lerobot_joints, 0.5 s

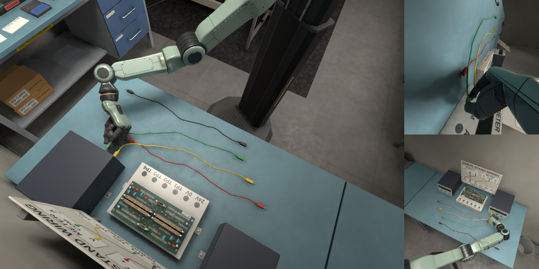R joints 11 47 44 60 -82 -160, 838 53 49, 76 37 -53, -50 86 -12, 0, tips 20 43 148, 21 70 151, 8 54 77, -14 52 68. Torso joints 620. Base. Camera 716 510 816, -26 -36 -90, -86 51 4
{"j1.pos": 11.2, "j2.pos": 47.1, "j3.pos": 43.7, "j4.pos": 59.6, "j5.pos": -82.0, "j6.pos": -159.6, "grip.pos": 0, "thumb_x.pos": 20.2, "thumb_y.pos": 43.0, "thumb_z.pos": 148.3, "index_x.pos": 21.4, "index_y.pos": 70.1, "index_z.pos": 150.6, "middle_x.pos": 8.2, "middle_y.pos": 53.7, "middle_z.pos": 76.6, "ring_x.pos": -13.5, "ring_y.pos": 51.5, "ring_z.pos": 68.1, "t1.pos": 619.9, "forward.pos": 0.0, "left.pos": 0.0, "turn_left.pos": 0.0}

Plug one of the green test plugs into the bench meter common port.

{"j1.pos": 10.9, "j2.pos": 49.6, "j3.pos": 38.6, "j4.pos": 59.9, "j5.pos": -80.8, "j6.pos": -161.9, "grip.pos": 0, "thumb_x.pos": 21.1, "thumb_y.pos": 48.7, "thumb_z.pos": 146.5, "index_x.pos": 22.3, "index_y.pos": 63.8, "index_z.pos": 148.8, "middle_x.pos": 8.2, "middle_y.pos": 53.7, "middle_z.pos": 78.6, "ring_x.pos": -13.5, "ring_y.pos": 50.8, "ring_z.pos": 69.5, "t1.pos": 619.9, "forward.pos": 0.0, "left.pos": 0.0, "turn_left.pos": 0.0}
